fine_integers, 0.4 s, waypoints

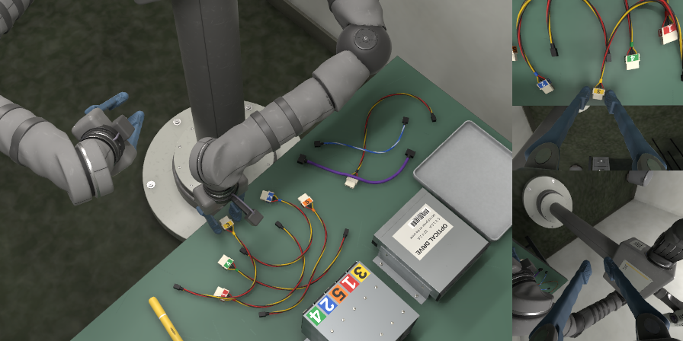R 395 -223 324, -74 30 -60, -67 -42 61, 26. L 508 -95 15, 0 0 -100, 31 -95 0, 31. Camera 1142 -184 1456, -45 11 -89, 28 96 -2
39537,-22311,32361,21313,-15570,-12738,2626,50790,-9548,1496,31030,4860,-36,3109

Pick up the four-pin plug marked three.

39546,-22321,32356,21331,-15503,-12642,2626,50806,-9571,1321,31040,4709,-10,2110
